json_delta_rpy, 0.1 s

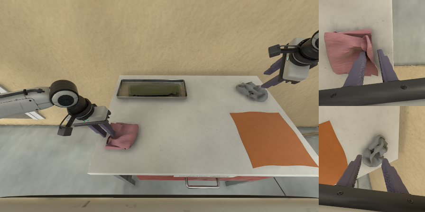R 553 -454 992, 44 -23 -87, 82 -28 49, 50. L 382 227 825, 0 -15 -99, -3 99 -15, 30. Base. Head 0 52. Camera 145 0 1328, 62 0 -79, 0 -100 0

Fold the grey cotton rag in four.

{"left": {"position": {"x": -0.1, "y": 6.7, "z": 0.0}}}
